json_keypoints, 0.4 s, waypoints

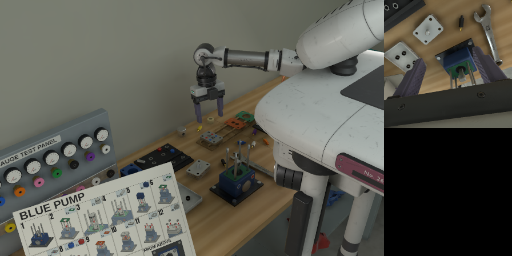R 675 -104 1038, -13 3 -99, -25 -97 0, 75. Base. Camera -176 713 1751, 64 -55 -54, -67 -74 -3
{"arm": {"points": [691.0, -108.2, 1156.6, 686.9, -58.5, 1037.6, 662.7, -150.3, 1037.9]}, "base": [0.0, 0.0, 0.000]}

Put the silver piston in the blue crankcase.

{"arm": {"points": [780.8, -124.8, 1088.1, 805.0, -87.4, 968.2, 770.2, -169.2, 968.6]}, "base": [0.1, 0.0, 0.000]}
